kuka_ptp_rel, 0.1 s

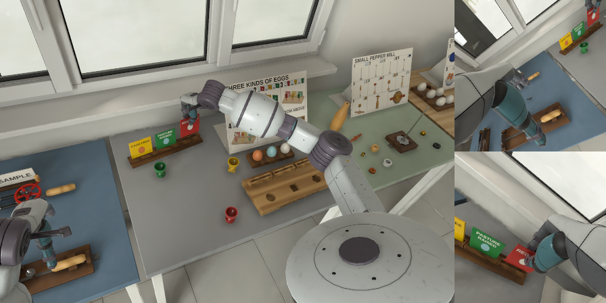R joints 120 22 -76 71 54 -69 44, 996 -16 138, 6 0 -100, 99 13 6, 0, tips 21 47 152, 29 65 154, 6 67 153. L joints 49 71 25 122 74 -98 23, 579 508 261, 0 0 -100, -100 0 0, 119, tips 21 14 152, 30 -130 154, 6 -130 154. Torso joints 278. Base. Camera 110 311 1022, 57 -34 -75, -41 -91 10

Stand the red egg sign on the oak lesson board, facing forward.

R: PTP_REL {A1 0.37, A2 1.57, A3 -0.56, A4 2.78, A5 -0.09, A6 -0.37, A7 1.55}
L: PTP_REL {A1 -0.07, A2 -0.07, A3 0.11, A4 0.04, A5 -0.02, A6 -0.05, A7 -0.02}
